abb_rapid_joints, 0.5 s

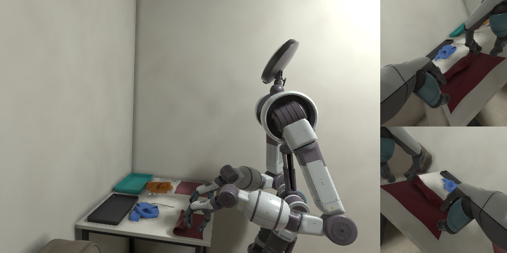R joints 0 16 -43 127 -20 -67 32, 401 49 49, 18 5 -98, 95 25 19, 31, tips 22 32 153, 30 84 155, 6 84 155. L joints -20 16 4 133 22 -54 -9, 397 240 51, 18 -4 -98, -95 25 -19, 31, tips 21 -33 153, 30 -84 155, 6 -84 154. Torso joints 553. Base. Camera 266 1401 704, 16 -98 -14, -98 -17 6
T_ROB_R: MoveAbsJ [-0.3,16.0,-42.5,126.9,-20.4,-66.8,32.2], vmax, fine, tool0;
T_ROB_R: g_MoveTo 31.1;
T_ROB_R: Set_thumb [21.5,32.4,153.4];
T_ROB_R: Set_index [30.2,83.9,154.8];
T_ROB_R: Set_middle [5.6,84.0,154.5];
T_ROB_L: MoveAbsJ [-19.9,16.0,4.5,132.7,22.2,-54.3,-8.7], vmax, fine, tool0;
T_ROB_L: g_MoveTo 30.7;
T_ROB_L: Set_thumb [21.2,-32.5,152.9];
T_ROB_L: Set_index [29.5,-83.6,154.5];
T_ROB_L: Set_middle [6.0,-83.7,154.3];
Set_torso [552.8];
Set_base [0.0,0.0,0.0];

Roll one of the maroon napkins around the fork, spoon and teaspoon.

T_ROB_R: MoveAbsJ [6.5,22.4,-44.6,127.5,-2.2,-68.6,21.1], vmax, fine, tool0;
T_ROB_R: g_MoveTo 35.0;
T_ROB_R: Set_thumb [21.4,30.5,153.4];
T_ROB_R: Set_index [30.2,84.5,154.8];
T_ROB_R: Set_middle [5.6,85.6,154.5];
T_ROB_L: MoveAbsJ [-17.2,28.6,1.4,130.8,35.8,-58.2,-15.5], vmax, fine, tool0;
T_ROB_L: g_MoveTo 34.9;
T_ROB_L: Set_thumb [20.9,-30.7,153.0];
T_ROB_L: Set_index [29.5,-84.8,154.5];
T_ROB_L: Set_middle [6.0,-85.5,154.3];
Set_base [0.0,-0.1,0.0];
